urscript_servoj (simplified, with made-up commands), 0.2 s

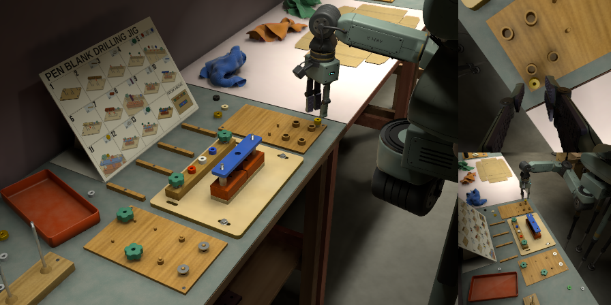R joints 100 104 -76 106 -73 99 -52, 553 -325 918, 0 0 -100, 87 -49 0, 33. Torso joints 583. Base. Camera 58 920 1668, 44 -70 -56, -86 -52 -3
servoj([1.7501, 1.8099, -1.3237, 1.8522, -1.2654, 1.7288, -0.9016])
rq_move(185)
set_torso([0.583])
set_base([0.000, 0.000, 0.0000])

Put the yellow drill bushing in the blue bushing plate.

servoj([1.7543, 1.7849, -1.3539, 1.8759, -1.2961, 1.7030, -0.8946])
